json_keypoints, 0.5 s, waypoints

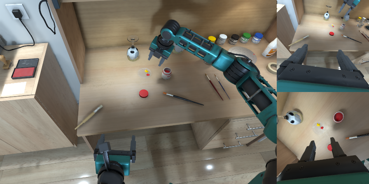R 597 -439 169, 26 -8 -96, -95 -17 -24, 49. L 469 -13 192, 50 -71 -50, -82 -57 0, 94. Camera 294 125 771, 34 -48 -81, -80 -60 2
{"right": {"points": [565.6, -429.0, 284.9, 629.4, -433.0, 177.7, 564.0, -444.8, 161.1]}, "left": {"points": [409.1, 72.3, 251.1, 422.4, -45.6, 191.4, 515.6, 19.6, 191.7]}}

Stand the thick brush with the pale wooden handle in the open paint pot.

{"right": {"points": [603.3, -350.8, 315.6, 653.2, -374.8, 203.7, 610.8, -321.9, 194.4]}, "left": {"points": [409.1, 72.4, 251.2, 422.3, -45.5, 191.5, 515.6, 19.7, 191.9]}}
